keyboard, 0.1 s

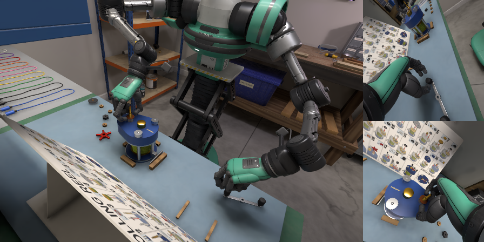R -123 384 491, 8 99 -10, -57 -4 -82, 19, tips 17 23 106, 17 70 108, 6 43 74, -10 40 66, -22 40 60. L 202 456 313, -2 100 -2, 97 2 -25, 32, tips 15 -23 124, 24 -70 125, 6 -70 125, -10 -40 66, -21 -39 60. Base. Camera 525, 8 60 79, 99 -12 0

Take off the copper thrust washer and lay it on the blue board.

R> x4 thumb 1 4 0 index 1 -4 0 L> x1
